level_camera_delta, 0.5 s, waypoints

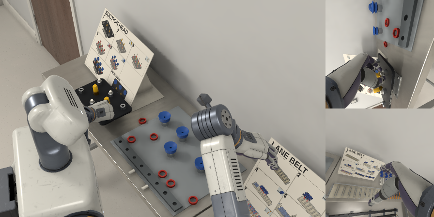R 180 926 737, 0 100 0, 96 0 28, 96, tips 15 -12 123, 21 106 124, 4 106 125, -13 107 122, -28 104 102. L -282 1363 1356, -18 67 72, -97 0 -24, 8, tips 15 -30 124, 15 -64 125, 7 -43 71, -10 -40 63, -21 -39 58. Base. Camera 1445, -2 70 71, 100 3 0

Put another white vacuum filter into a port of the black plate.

R500500500t500500500 L500442501t500500500i499500500m500499504r500500503l500500501 B500500500
